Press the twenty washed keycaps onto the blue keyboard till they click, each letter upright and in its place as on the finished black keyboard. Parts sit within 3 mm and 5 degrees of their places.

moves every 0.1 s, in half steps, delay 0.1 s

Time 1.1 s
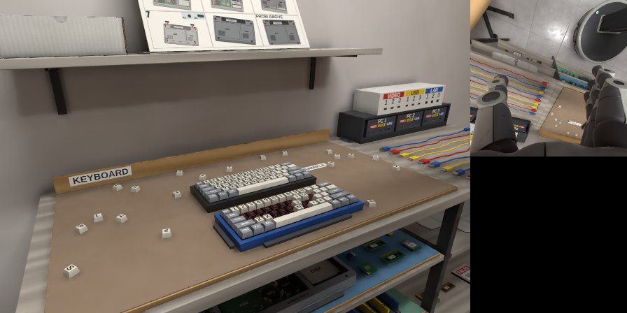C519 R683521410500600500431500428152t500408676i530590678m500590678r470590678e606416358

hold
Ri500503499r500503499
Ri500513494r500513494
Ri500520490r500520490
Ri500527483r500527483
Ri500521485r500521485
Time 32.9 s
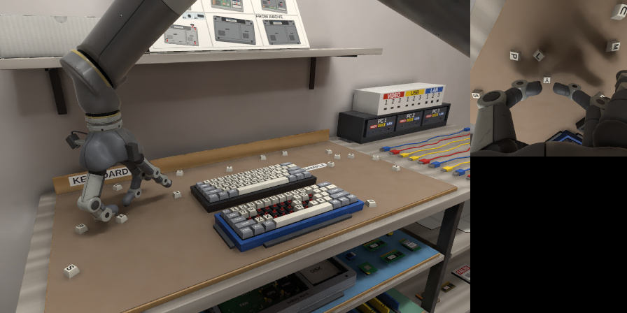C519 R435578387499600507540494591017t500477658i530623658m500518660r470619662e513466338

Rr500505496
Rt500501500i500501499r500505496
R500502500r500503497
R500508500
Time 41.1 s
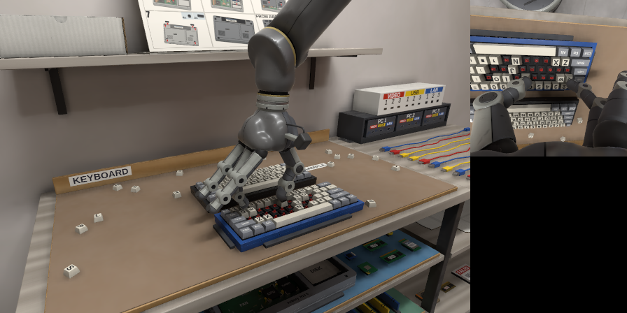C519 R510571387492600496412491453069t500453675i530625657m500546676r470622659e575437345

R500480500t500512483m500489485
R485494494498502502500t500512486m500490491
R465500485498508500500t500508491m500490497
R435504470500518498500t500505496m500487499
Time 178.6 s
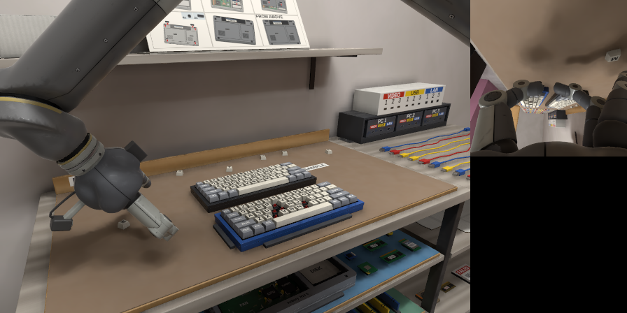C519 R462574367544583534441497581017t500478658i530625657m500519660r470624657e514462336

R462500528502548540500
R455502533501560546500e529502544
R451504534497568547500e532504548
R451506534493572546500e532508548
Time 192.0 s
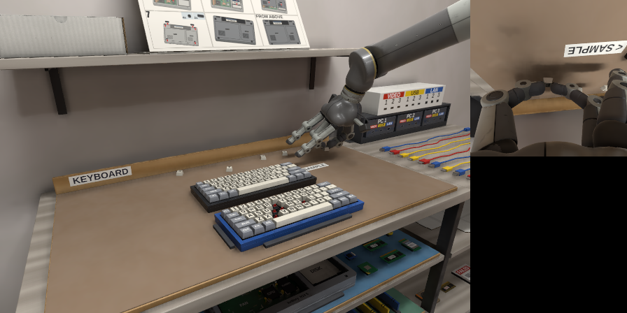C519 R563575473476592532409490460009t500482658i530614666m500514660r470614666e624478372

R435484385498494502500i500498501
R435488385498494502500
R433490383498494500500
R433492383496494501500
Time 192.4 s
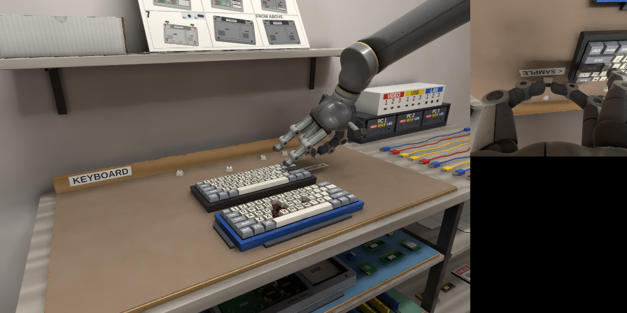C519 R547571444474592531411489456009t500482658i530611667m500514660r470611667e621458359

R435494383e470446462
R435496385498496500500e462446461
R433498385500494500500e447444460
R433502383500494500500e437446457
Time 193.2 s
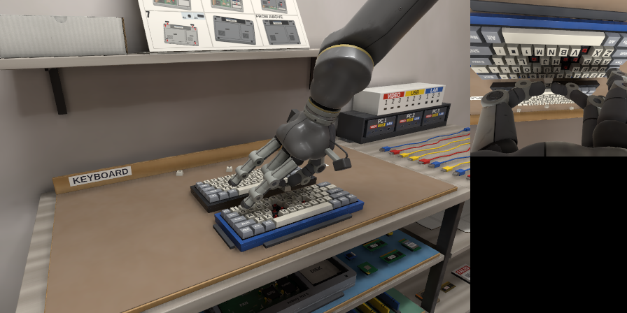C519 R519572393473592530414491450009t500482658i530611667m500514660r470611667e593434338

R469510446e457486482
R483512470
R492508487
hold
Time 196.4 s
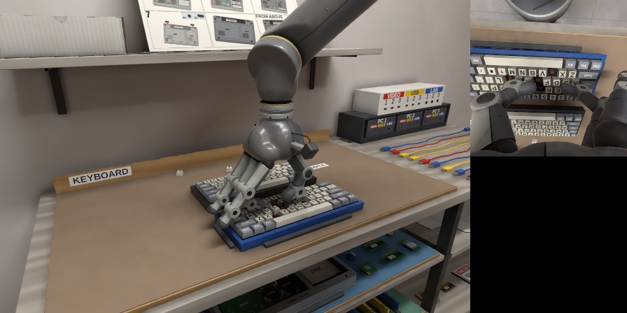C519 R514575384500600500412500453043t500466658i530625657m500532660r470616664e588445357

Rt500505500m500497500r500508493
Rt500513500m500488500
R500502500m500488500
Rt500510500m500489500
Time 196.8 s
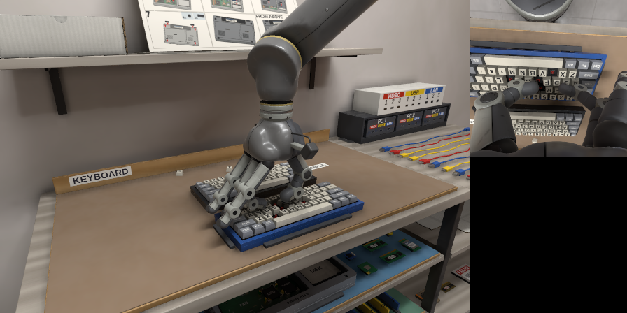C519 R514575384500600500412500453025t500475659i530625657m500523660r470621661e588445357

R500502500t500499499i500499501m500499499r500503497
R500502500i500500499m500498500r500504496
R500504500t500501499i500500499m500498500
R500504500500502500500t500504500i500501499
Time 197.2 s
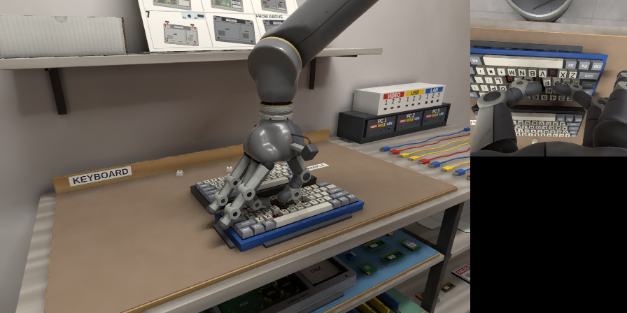C519 R514575384500600500412500453020t500476658i530624657m500519660r470620661e588446358

Rt500501500m500499500
R500502500t500501499i500498502m500497499r500503498
Rt500502500i500499501m500499500r500505496
R500504500t500501499i500499501m500498499r500503497
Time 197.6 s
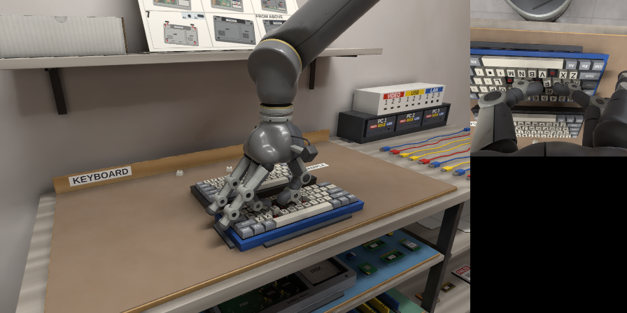C519 R514576384500600500411500454015t500478658i530624658m500516660r470623659e587446358

Rt500502499i500495504m500498499r500499501
R500504498t500502500i500501499m500501500r500502498
R500504500t500503501m500498501
Rt500504501m500496501
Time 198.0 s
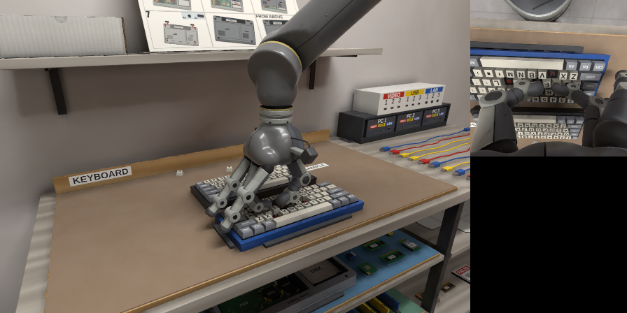C519 R514577384500600500411500454012t500481658i530624658m500516659r470622660e587446358

R500500500t500505500i500501499
Rt500500499m500495500
Rt500499499m500495500
Rt500502499i500498502m500498499r500502498
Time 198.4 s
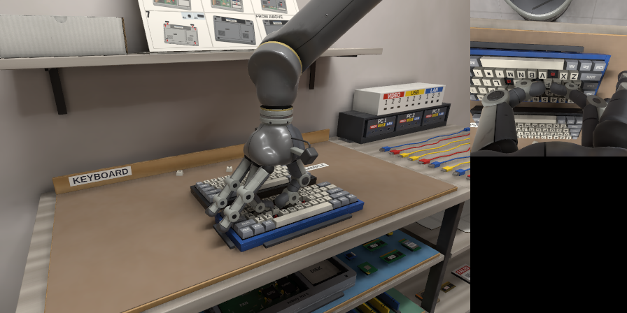C519 R514577384500600500411500454007t500482658i530624657m500512660r470622659e587446358

Ri500495504r500499500
Ri500494505r500498502
Rt500502499
Rt500500499i500501499m500499500r500503498
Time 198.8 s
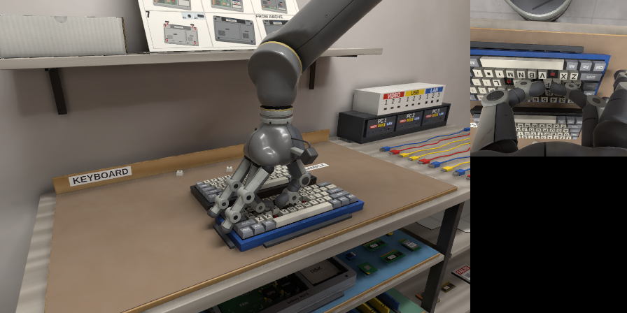C519 R515577384500600500411500454007t500482658i530619661m500512660r470618663e587446358

R500500500t500499500i500504497m500501500
R500494500t500497500m500502500r500502498
R500488500t500496500m500504500
R500488500t500490500i500501499m500511500r500502498
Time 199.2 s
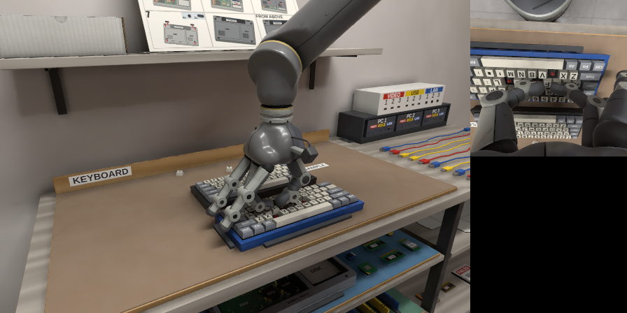C519 R514576384500600500411500454011t500480658i530623658m500514660r470621661e587445357

R500492500t500484501i500501499m500518500r500503497
Rt500488501r500503497
Ri500501499m500509500
Rr500502499
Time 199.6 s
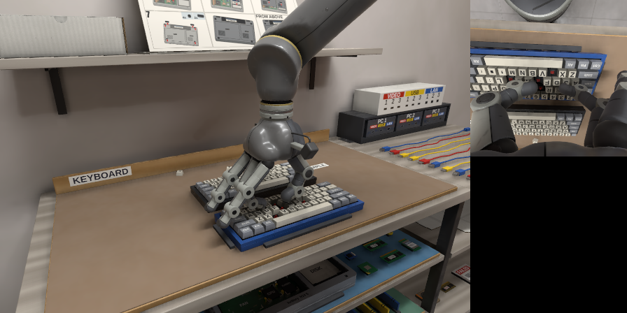C519 R514574384500600500411500454039t500467659i530624658m500530660r470623658e588445357

Rt500499500
R500498500t500496501m500506504
R489490494499500504500t500493509m500514517
R476480488495500509500t500488515m500512515
R467478483494498511500t500491513m500507509
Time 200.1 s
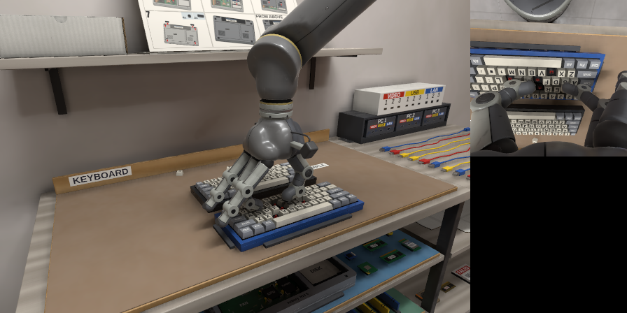C519 R513573383498600499411497454058t500461664i530624657m500542672r470625657e589445356

R462480480494498513500
R469486483494500513500t500497503e516512510
R478494489495500509500t500499501
R489504496t500501499
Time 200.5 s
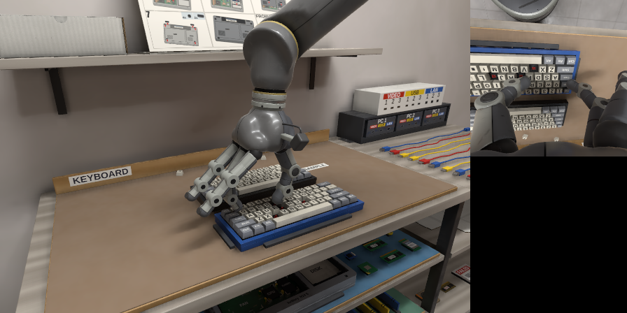C519 R506569380490599495412489453070t500452675i530624657m500546676r470625657e591446357

R495510497
R500520498t500501499
R500530500
R500536500498498502500
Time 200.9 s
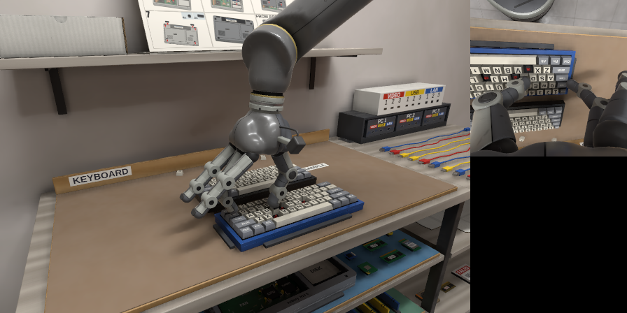C519 R504571379488599494412487454069t500453674i530624657m500546676r470625657e590447359

R500540498t500498502
R498540498t500497503
Rt500495504
hold
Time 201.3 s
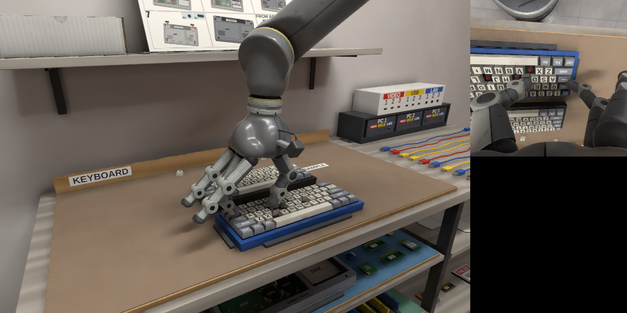C519 R505572379492600497412492453067t500455672i530624657m500546676r470625657e587446358

Rt500494504
R500532500t500494505
R500506500t500493505
R500476500t500498499m500496495
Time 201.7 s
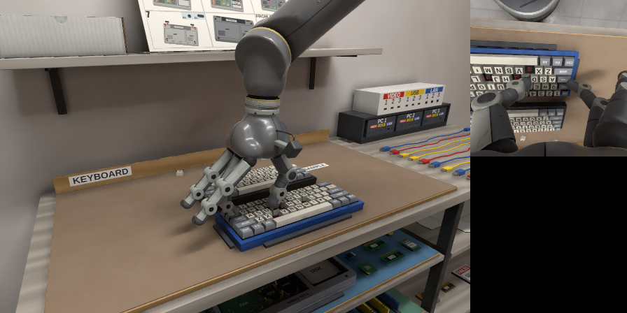C519 R505572379493600497412492453068t500455673i530624657m500546676r470625657e586446358

R502470500t500507490m500488484
R502478502t500512483m500488485
R504492514498504502500t500512486m500490491
R513496530500510498500t500508491m500491497
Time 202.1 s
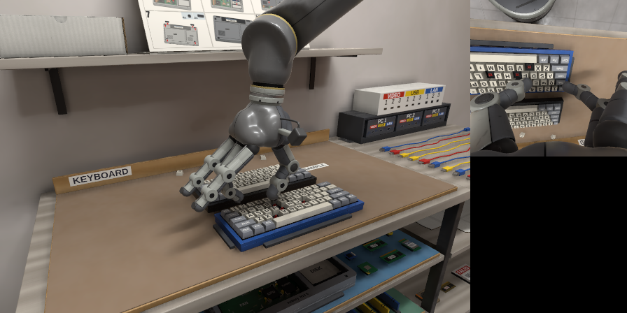C519 R505567379488599494413487453048t500461664i530624657m500533661r470625657e592445356

R527498558507524491500m500488499e492498499
R538502585514540484500t500503499m500494499
R545506604519554481500t500504501m500495500
R548506614525562478500t500505501m500496500
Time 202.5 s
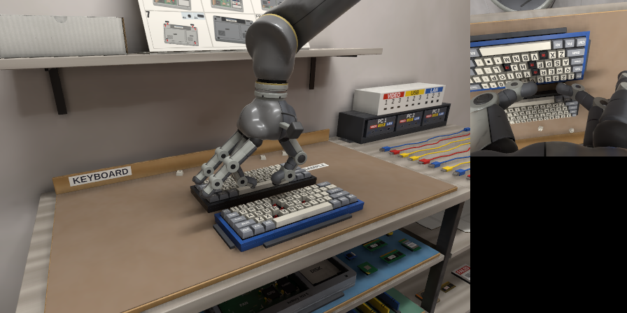C519 R511567395496600502403497475031t500468657i530624657m500523660r470625657e587444356

R551506618529564479500t500506501e449504508
R551508620534564483500e454512515
R553512619536564486500t500504500e452518518
R551512618541562490500t500504500e451524522
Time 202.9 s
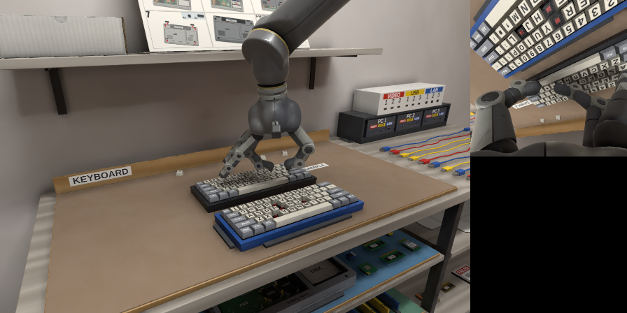C519 R523569422516597520404511525022t500474658i530624657m500519660r470625657e576447359

R548516616543560493500t500504500e452530528
R548518614544556495500t500500499i500498502m500497499r500498501e455538533
R544522602540544496500t500502500i500501500m500500501r500500499e463540532
R535522584532532499500m500501500r500501499e470538529
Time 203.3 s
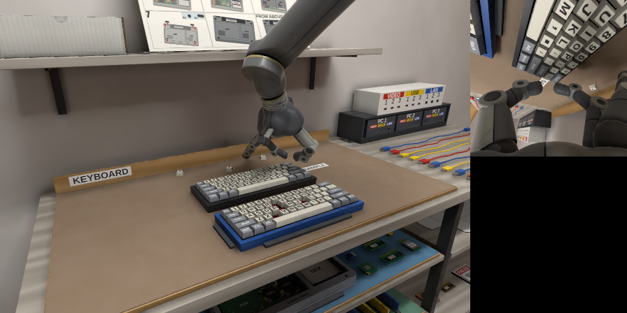C519 R534572444532588535423502563018t500477658i530624657m500518660r470624658e569453365

R522520553520518499500e481530521
R511518529510506498500
R504510514
hold
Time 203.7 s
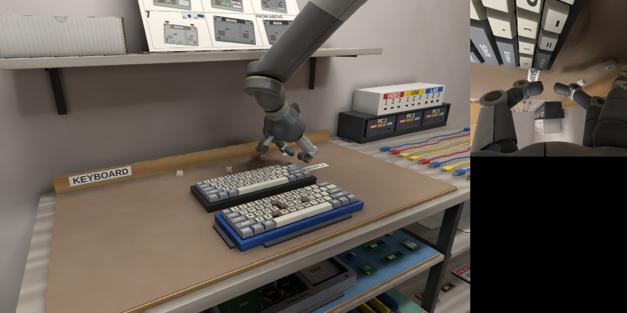C519 R539577458539582542434493575017t500479658i530624658m500519660r470625656e565460370

R500498500502500500500
hold
hold
R500508500
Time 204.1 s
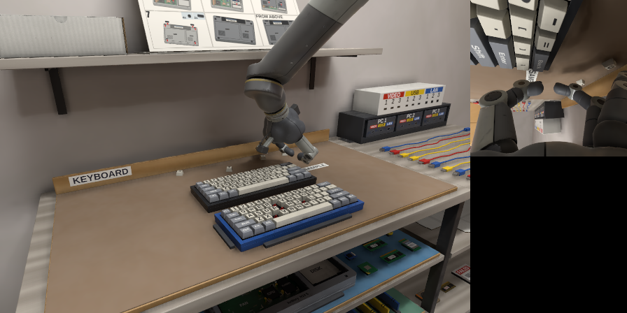C519 R539577458539581543434492575017t500479658i530624658m500519660r470625657e565460370

R500516500
R500518502
R500516502
R500512502
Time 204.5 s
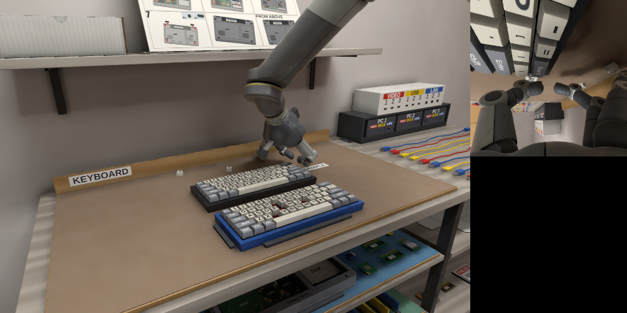C519 R540580459539581543434492575017t500479658i530624658m500519660r470625657e564462371

R502508500i500498501
R510506496i500498501
R517504493i500497502
R532504485i500497503
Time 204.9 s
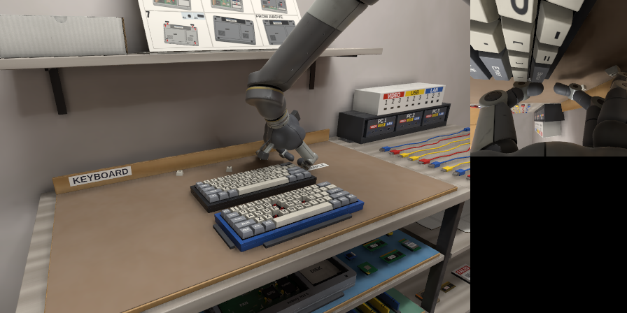C519 R540581458538581544434490575017t500479658i530623658m500519660r470625657e565461371

R545504479i500497503
R555504473i500498501
R560504472i500499500e532478487
R562502472
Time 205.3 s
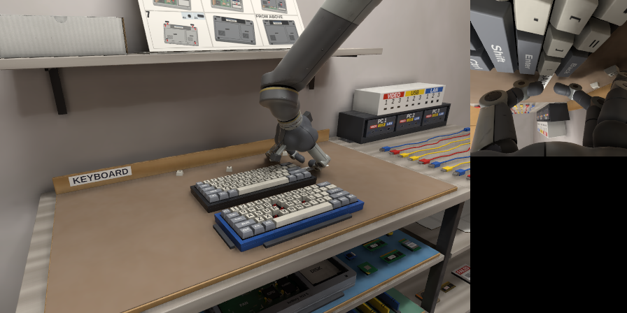C519 R550581454538581544434490574017t500479658i530623658m500519660r470625657e571456368

R564504472i500498501
R562504470i500498501
R562502470i500498501
R564504470i500498500
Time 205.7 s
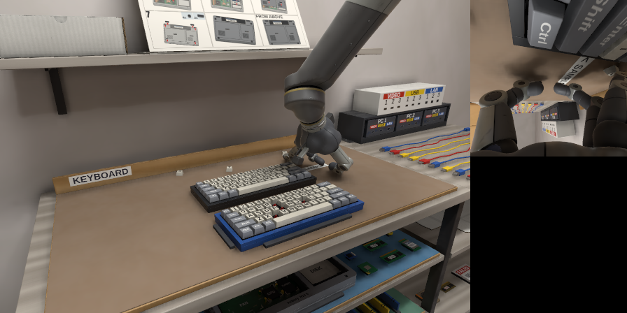C519 R561581449537581544434490574017t500479658i530623659m500519660r470625657e575452364

R564504470i500504494e528484484
R564504470i500505493
R564504472i500505493
R560502472i500501497
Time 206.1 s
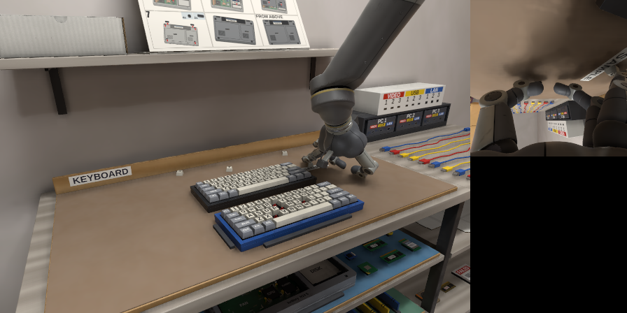C519 R575581442538582544434490574017t500479658i530624657m500519660r470625657e581447360

R558502471i500502496
R553500476i500503495
R543502479i500503494
R530502485i500504493
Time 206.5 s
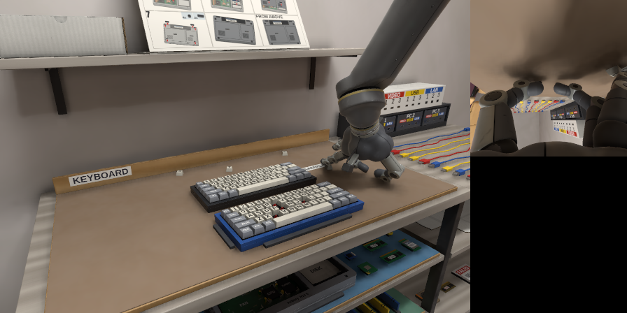C519 R588581436538582544434491575017t500479658i530626656m500519660r470625657e586443355

R519500491i500505493
R506494497i500505492
R496488499i500506491
R494482499i500503496
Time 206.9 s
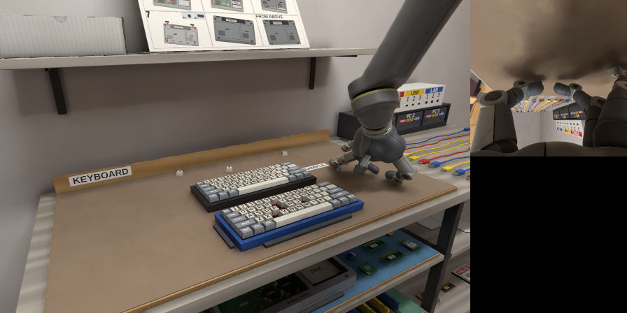C519 R592581434538582543434491575017t500479658i530627654m500519660r470625657e586442353

R496478501500500500500i500498501
Ri500497503
R500496500i500499501
hold
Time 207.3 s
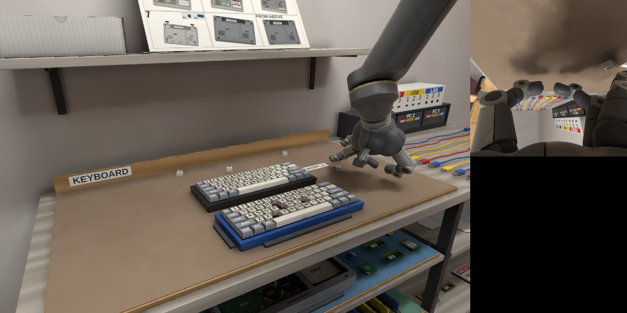C519 R591577434538581543434491575017t500479658i530623658m500519660r470625657e586441351

Ri500503497
hold
R495496507499504504500
R486494512495508509500
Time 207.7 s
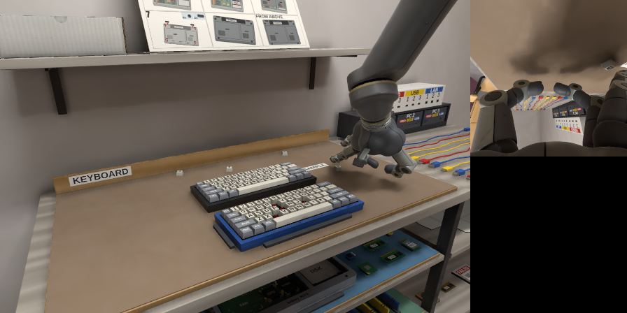C519 R590577435538582543435491576017t500479658i530622659m500519660r470625657e586441351

R473494522491514520500e524508510
R463496532486522528500e540518520
R459498537483528533500i500504496e545528529
R455500537482530537500
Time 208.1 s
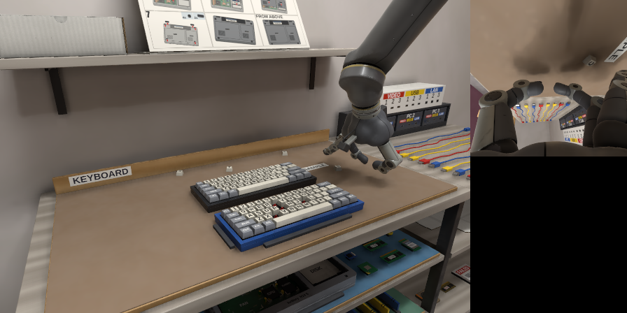C519 R583576441527592529450488586017t500479658i530622659m500519660r470625657e593445355

R454500540478532538500
R456502539475532534500
R459504535478530528500
R466506530481526523500
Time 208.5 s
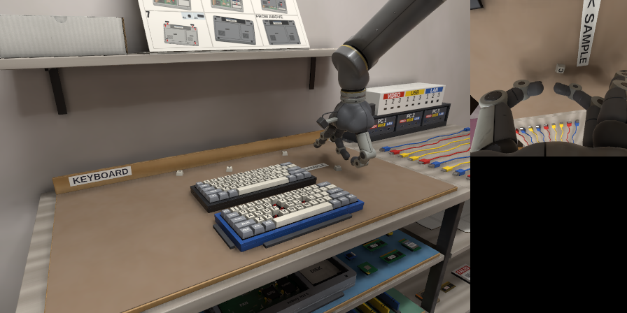C519 R574577448510599510472493596017t500479658i530622659m500519660r470625657e599453363

R473504522486516516500
R482504515493510509500
R489502506
hold
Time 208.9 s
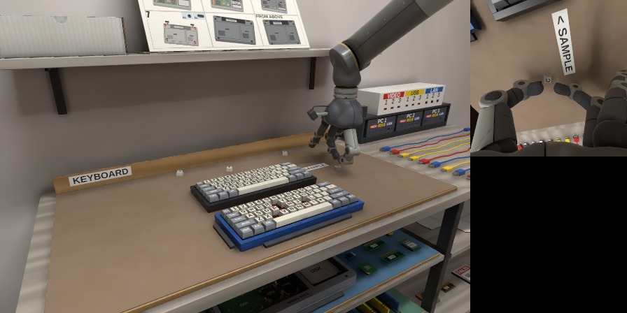C519 R568578452500600500484500599017t500479658i530622659m500519660r470625657e600462371

R502500500500500500500
hold
hold
R500508500500498500500
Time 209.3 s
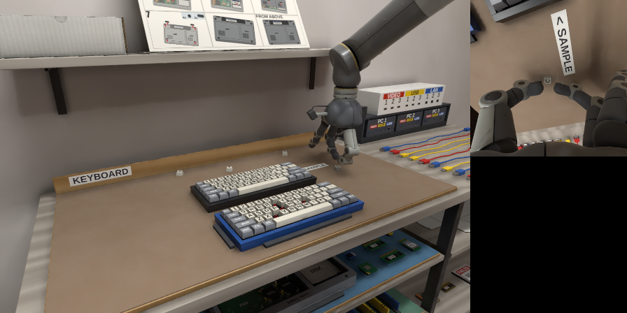C519 R568578452500600500484500599017t500479658i530622659m500519660r470625657e600462371

R500516502
R500520502
R500518500t500504500i500503498m500496500
R500512498t500505500m500495500
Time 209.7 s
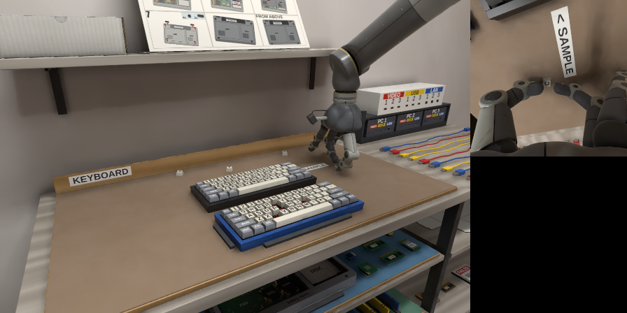C519 R568581452500600500484500599017t500479658i530622659m500519660r470625657e600463372

R500506500
R500502500t500504500m500495500
Rt500503500m500495500
Rt500499500m500499500
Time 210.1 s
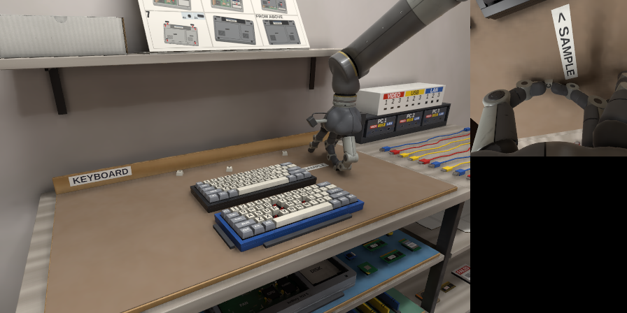C519 R568582452500600500484500599008t500483658i530624657m500514660r470625657e600464373

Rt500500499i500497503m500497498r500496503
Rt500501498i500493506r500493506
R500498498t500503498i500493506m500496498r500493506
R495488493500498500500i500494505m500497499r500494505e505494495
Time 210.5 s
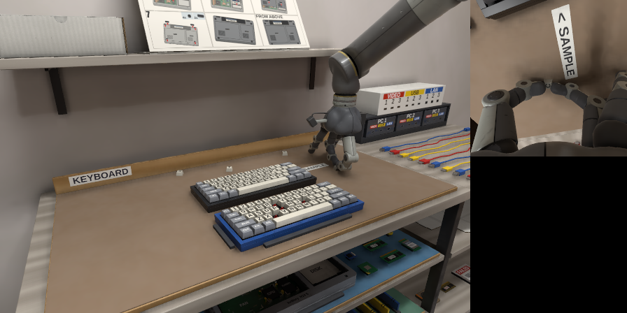C519 R568582452500600500484500599008t500483658i530619662m500513660r470619662e600464372

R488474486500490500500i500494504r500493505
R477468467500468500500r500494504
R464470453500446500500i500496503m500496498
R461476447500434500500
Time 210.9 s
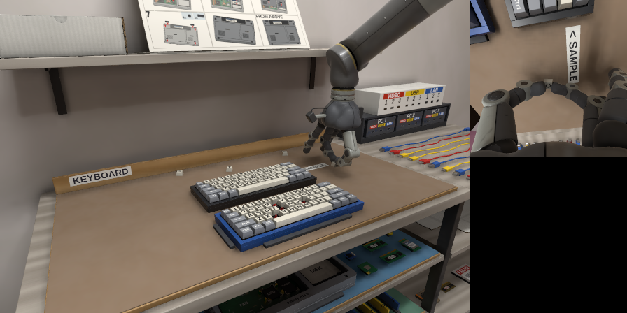C519 R563576445500600500461500592006t500484658i530613666m500513660r470612666e601458368

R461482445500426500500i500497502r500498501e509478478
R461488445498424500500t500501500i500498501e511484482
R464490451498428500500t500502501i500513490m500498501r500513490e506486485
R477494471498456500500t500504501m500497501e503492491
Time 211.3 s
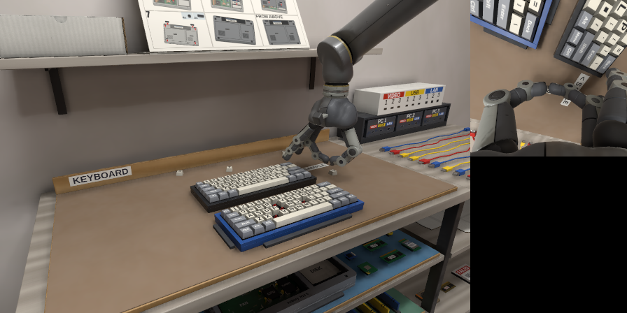C519 R555573434500600500421500561001t500486657i530611667m500510659r470611667e603454364

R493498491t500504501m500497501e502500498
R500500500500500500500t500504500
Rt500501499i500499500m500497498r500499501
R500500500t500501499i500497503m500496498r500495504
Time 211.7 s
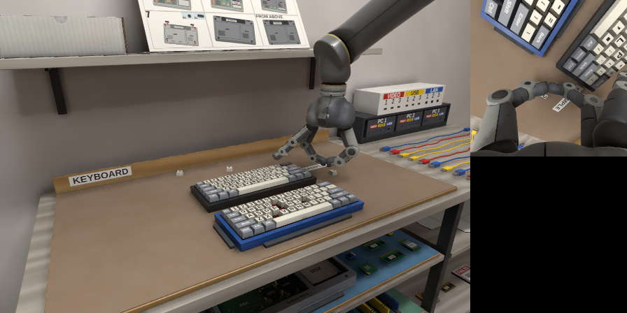C519 R553573432500600500414500550000t500489658i530623658m500509660r470624658e603453362

Rt500501499i500495505r500493505
R502500502500502500500i500494505r500495504
R505498509500510500500t500498499i500497502m500501499r500500501
R513500518500522500500t500493500i500505496m500508500r500505497
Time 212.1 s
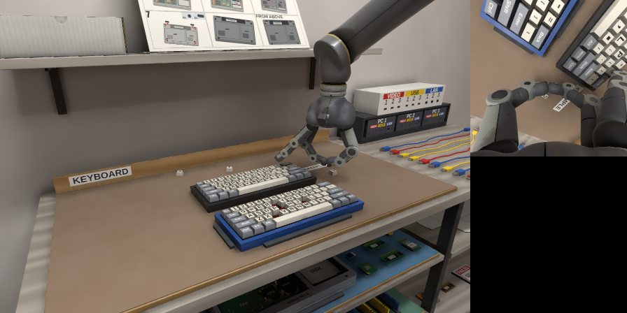C519 R554573432500600500414500552000t500488658i530617664m500508660r470618662e603453362

R521508531500542500500t500491500i500511491m500511500r500506495
R528514538500556500500
R528516536500556500500i500505496
R523516531500546500500r500503497
